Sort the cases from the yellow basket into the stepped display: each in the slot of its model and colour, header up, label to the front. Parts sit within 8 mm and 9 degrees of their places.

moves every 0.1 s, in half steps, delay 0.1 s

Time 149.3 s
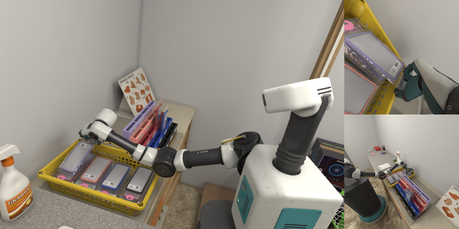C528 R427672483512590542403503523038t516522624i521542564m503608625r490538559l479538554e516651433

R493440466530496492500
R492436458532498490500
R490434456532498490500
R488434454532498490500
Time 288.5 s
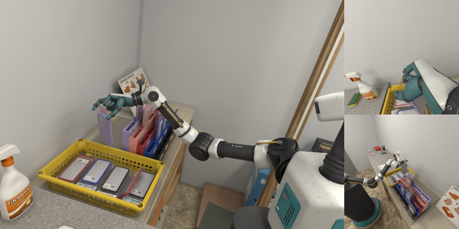C528 R444618466445553435419484556043t513515625i521542563m503604626r490538559l479538554e553640453

R514426579498532510500
R514426579498532510500
R517428576498532510500
R518430578497534508500
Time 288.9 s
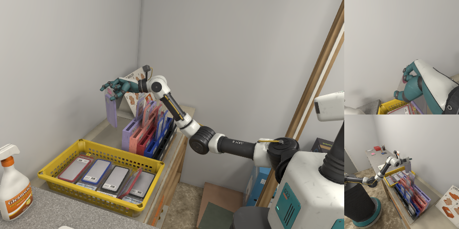C528 R446604484429548449434480573043t513515625i521542563m503604626r490538559l479538554e553634456

R522430579497534508500
R524430578498532510500
R525430579498534510500
R527432578498534510500
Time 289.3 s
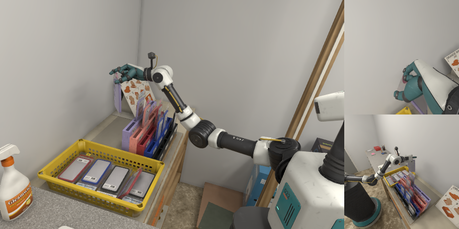C528 R449590501416542466454479586043t513515625i521542563m503604626r490538559l479538554e551627458

R530432578498534510500
R532434578498534510500
R537436577497534511500
R541438576495534510500
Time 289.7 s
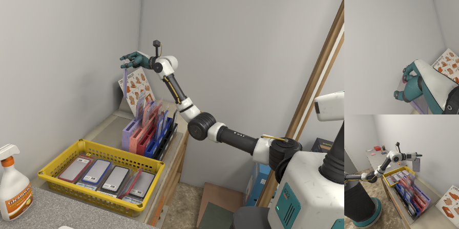C528 R454577519408536486477478595043t513515625i521542563m503604626r490538559l479538554e549617457

R548442575494536508500
R556448571495536507500
R563462564493536504500
R568470558490536504500
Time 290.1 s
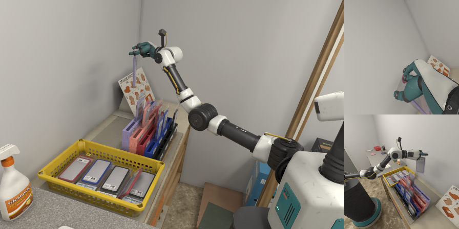C528 R463566536405530507501481598043t513515625i521542563m503604626r490538559l479538554e548606457

R567480548489532502500
R559490533490526501500
R546496521492520500500
R529498512494514500500
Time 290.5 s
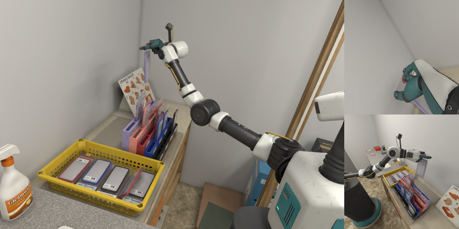C528 R476562547408530525523488597043t513515625i521542563m503604626r490538559l479538554e550603459

R515498502
R509498498
hold
hold
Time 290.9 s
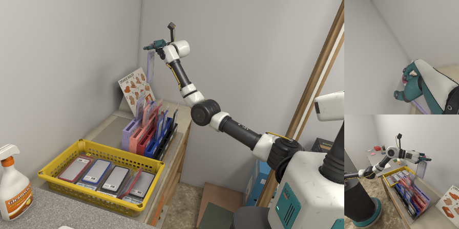C528 R479563549410531530529491595043t513515625i521542563m503604626r490538559l479538554e550603459

hold
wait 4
R502506493
R499518493
R497540494
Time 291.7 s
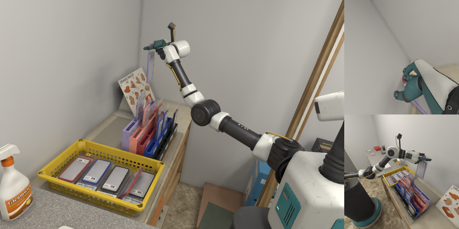C528 R479563549410530530529491595043t513515625i521542563m503604626r490538559l479538554e550604460

R496556493504502502500
R496572490
R496580490506500500500
R499578490506500500500
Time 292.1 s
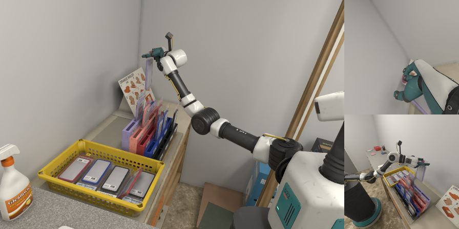C528 R478574548410530532530489595043t513515625i521542563m503604626r490538559l479538554e553616462

R502572490507500499500
R502568487
R501564489504498499500
R500556492504498499500
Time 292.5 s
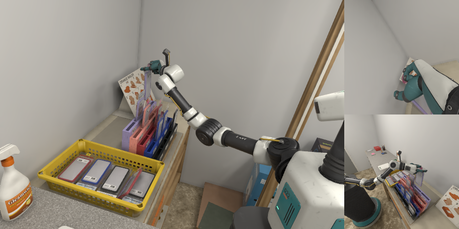C528 R477590547410529533530485594043t513515625i521542563m503604626r490538559l479538554e562631466

R502546493504500499500
R502532493
R502520493501500499500
hold
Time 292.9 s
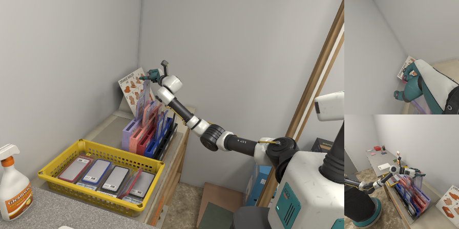C528 R477601546410529533530483594043t513515625i521542563m503604626r490538559l479538554e567637467

R503500497
hold
hold
hold
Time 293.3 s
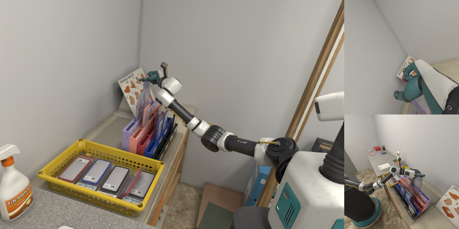C528 R477603545410529533529483594043t513515625i521542563m503604626r490538559l479538554e568638467

hold
hold
hold
R502494496501500501500
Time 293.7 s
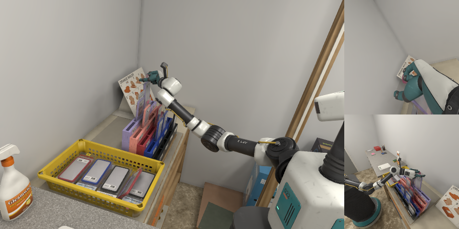C528 R477603546410529533529483594043t513515625i521542563m503604626r490538559l479538554e568638467

R502496496
R503502497
R503508497
R503508497
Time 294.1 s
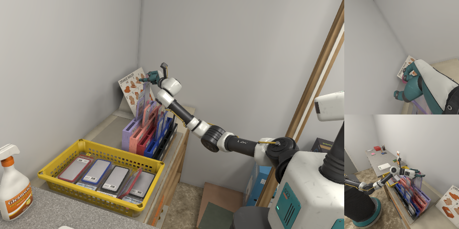C528 R477603545410528533529482594043t513515625i521542563m503604626r490538559l479538554e568638467

R503506497
R502504496
R500504492499500501500
R502504493
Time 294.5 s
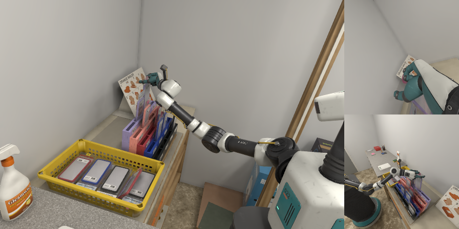C528 R477605545410528534529482594043t513515625i521542563m503604626r490538559l479538554e569639467

R504504499496500501500
R505504506494500503500
R507502507494500503500
R507502507494500503500
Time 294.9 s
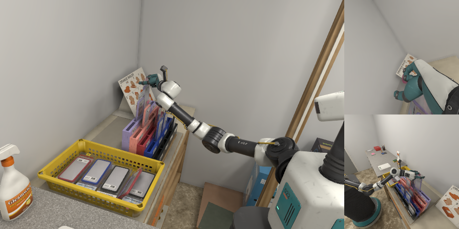C528 R477607546410528533530485594043t513515625i521542563m503604626r490538559l479538554e570640467

R505502506496500501500
R505502506496502501500
R505500506496502501500
R507502505496500501500
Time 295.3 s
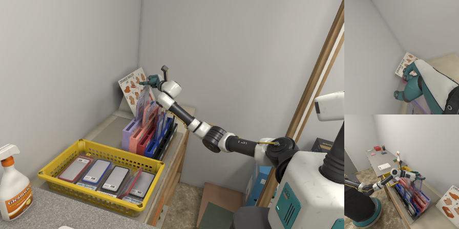C528 R477609548410528532530489595043t513515625i521542563m503604626r490538559l479538554e570639468

R507504505496500501500
R508506503
R508506500
R509506498
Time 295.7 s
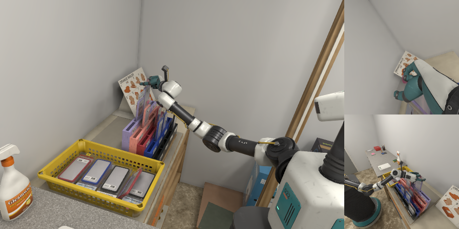C528 R478610549409529532531492595043t513515625i521542563m503604626r490538559l479538554e570639468

R510504496
R512504495
R512504495
R512506495
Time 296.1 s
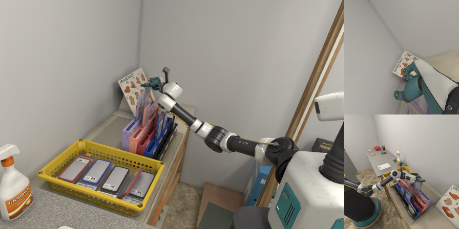C528 R479612549409528532531492595043t513515625i521542563m503604626r490538559l479538554e573640470

R509504495
R509506495
R510504493500498500500
R509506495
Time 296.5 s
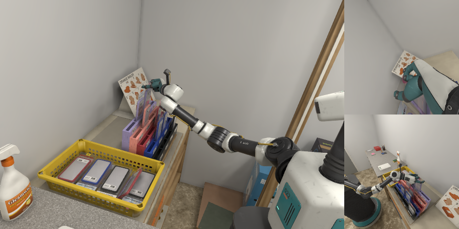C528 R481614549409528532531492595043t513515625i521542563m503604626r490538559l479538554e576641471

R506506497
R503508497
R500508497
R499506499
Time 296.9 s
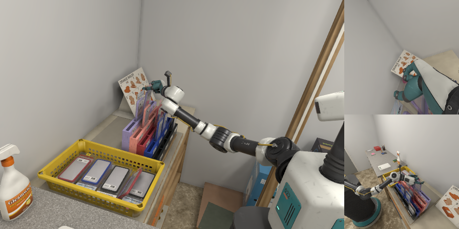C528 R482616548409529531530492595043t513515625i521542563m503604626r490538559l479538554e579641472

R496508498
R497506497
R497506497
R499504499
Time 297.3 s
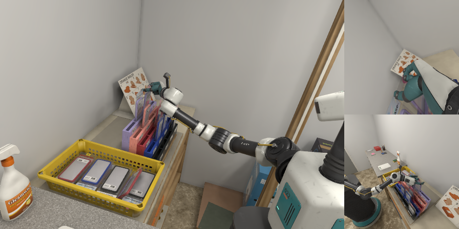C528 R481619549409529531530492595043t513515625i521542563m503604626r490538559l479538554e578642471

R500504500
R501504499
R503504497
R503504497
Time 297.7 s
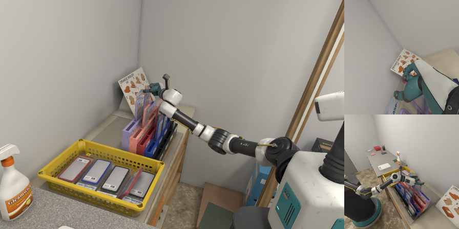C528 R480620549409528531530492595044t513515625i521542563m503604626r490538559l479538554e578643470

R503494497
hold
hold
hold
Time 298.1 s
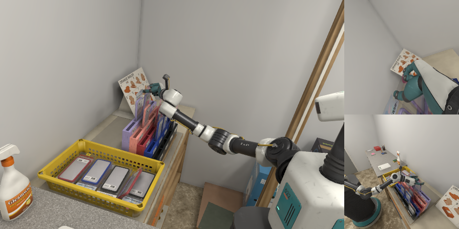C528 R480620549409529531530492595044t513515625i521542563m504604626r490538559l479538554e578643470

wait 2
Rt502487499m500507499
R503496497t504481499m500510498
Rt507483499m500510498
Rt502488499
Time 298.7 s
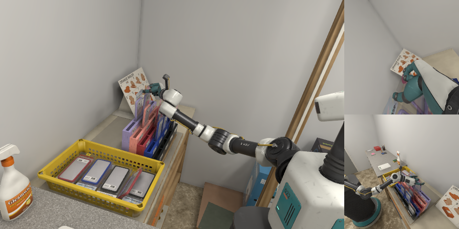C528 R480620549409529531530492595055t515506625i521542563m504609626r490538559l479538554e578643470

Rt498498499m500499500
Rt496502500m500497501
Rt497504500
Rm500498501
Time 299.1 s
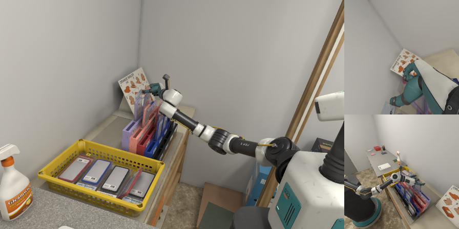C528 R480620549409529531530492595065t516497624i521542563m503612625r490538559l479538554e578643470

hold
Rt499501500
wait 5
R501494499
hold
